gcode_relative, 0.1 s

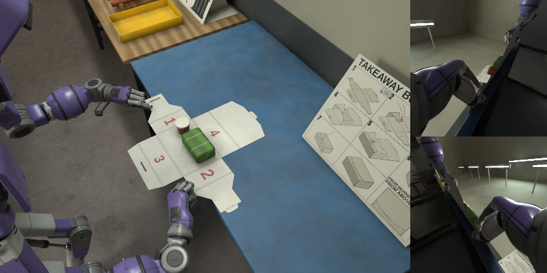R 503 -168 4, 71 54 -45, -4 67 74, 9, tips 15 29 124, 16 64 125, 6 44 75, -10 40 66. L 512 227 7, 77 -45 -45, -4 67 -74, 10, tips 15 -29 124, 15 -64 125, 6 -44 75, -10 -40 67. Base. Camera 353 -712 867, 24 62 -75, 90 -44 -7

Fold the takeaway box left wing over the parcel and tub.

T1 G91 G1 X3.0 Y1.4 Z0.8 A0.0 B0.0 C0.0 S9.5
T2 G91 G1 X2.8 Y-1.3 Z6.8 A0.0 B0.0 C0.0 S6.5
T2 M100 (thumb) 0.1 -2.7 -0.1
T2 M100 (index) 0.2 2.7 -0.5
